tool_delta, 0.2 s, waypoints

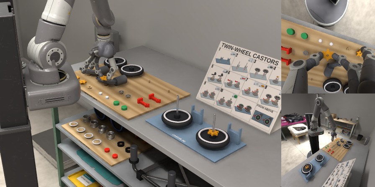R -169 789 1794, -2 100 2, -81 -3 58, 26, tips 0 -27 176, 30 106 170, 0 22 178, -30 109 169. Base. Camera 907, 0 44 90, 100 0 0

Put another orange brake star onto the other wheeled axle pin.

R504447490501500512485t500504499i500500500m500494498r500498502 B500500500
